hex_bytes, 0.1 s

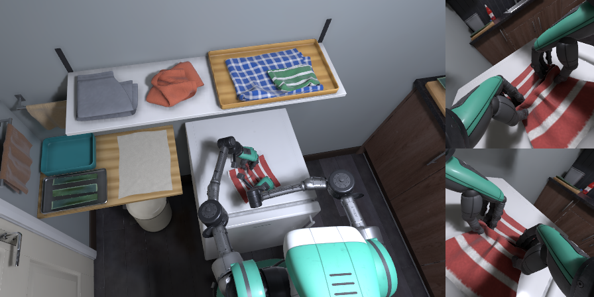R 222 1340 520, -10 97 23, 78 -6 63, 26, tips 16 30 123, 21 70 125, 4 72 124, -12 74 121, -27 70 109. L 182 1339 612, 7 99 -16, -99 5 -14, 11, tips 16 -26 125, 21 -50 126, 4 -55 126, -13 -52 122, -28 -51 110. Base. Camera 1360, 4 88 47, 100 -4 0

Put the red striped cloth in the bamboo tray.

7FF803808800800800C9980180D7FA8008008008007E580180080E7FA8007F0800800800800800800800FFF8067E7801800800800800800800800800800800800800800800800
